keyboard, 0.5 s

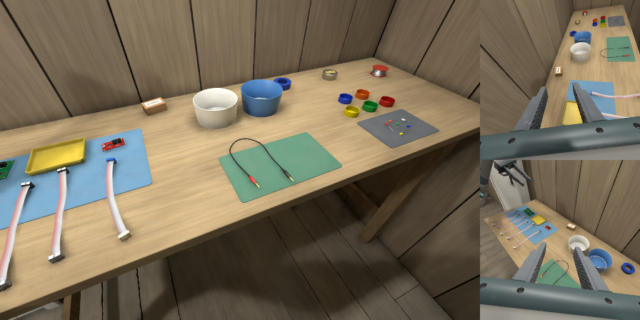R 146 19 358, -79 54 29, 41 11 91, 56. L -463 91 350, 58 56 59, 67 9 -74, 52. Base. Head 0 44. Camera 368, 0 70 72, 100 0 0

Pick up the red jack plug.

R> d13 f54 w11 k5 e7 l7 x20 L> d115 f31 w11 k13 q12 l2 x16
